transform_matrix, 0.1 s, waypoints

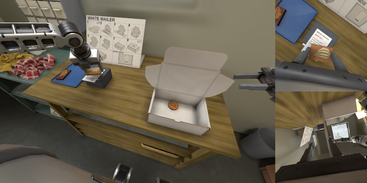R 531 -276 169, -3 97 -26, -100 -3 0, 50. L 476 367 126, 34 14 -93, 39 -92 0, 71. Base. Head 17 48. Camera 115 23 453, 64 19 -74, 29 -96 0
right matrix: 0.007 -1.000 -0.030 0.531 -0.256 -0.031 0.966 -0.276 -0.967 0.001 -0.256 0.169; gripper: 0.050
left matrix: 0.856 0.386 0.344 0.476 0.359 -0.922 0.143 0.367 0.373 0.001 -0.928 0.126; gripper: 0.071
base: 0.000 0.000 0.000
head: 0.295 0.838

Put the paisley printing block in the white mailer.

right matrix: 0.009 -0.999 -0.038 0.531 -0.257 -0.039 0.966 -0.277 -0.966 0.001 -0.257 0.169
left matrix: 0.880 0.324 0.348 0.441 0.300 -0.946 0.122 0.298 0.369 -0.003 -0.929 0.125; gripper: 0.061
head: 0.286 0.831
